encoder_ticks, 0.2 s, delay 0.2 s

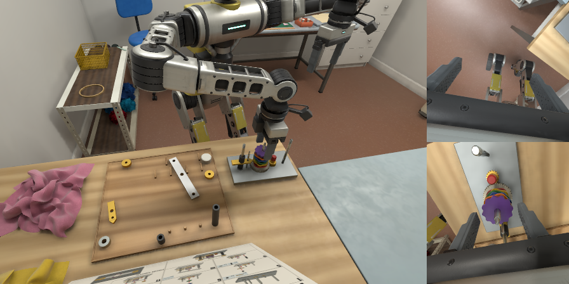R joints 97 34 -102 98 -86 81 -3, 453 -129 104, 0 0 -100, 92 -40 0, 62. L joints 112 49 -88 116 111 -100 69, 363 178 256, 0 0 -100, 0 -100 0, 110. Torso joints 356. Base. Camera 741 -510 571, -59 40 -71, 54 84 2
3147,2440,891,3166,1073,2973,2009,62,3319,2609,1047,3371,3312,911,2835,110,356,0,0,2048

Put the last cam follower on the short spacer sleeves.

3184,2610,901,3250,1083,3017,1990,62,3319,2610,1047,3371,3312,911,2834,110,356,0,0,2048
